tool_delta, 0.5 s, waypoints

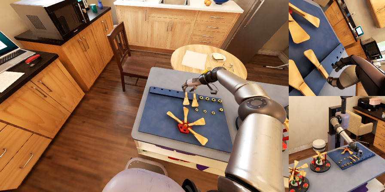R 290 536 441, 3 99 15, -98 0 21, 25, tips 13 21 104, 20 58 106, 6 58 105, -8 34 55. Base. Camera 605, 0 81 59, 100 0 0

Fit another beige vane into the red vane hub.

R504499532500499501501t500500500i500500500m500500501r500500500 B500500500
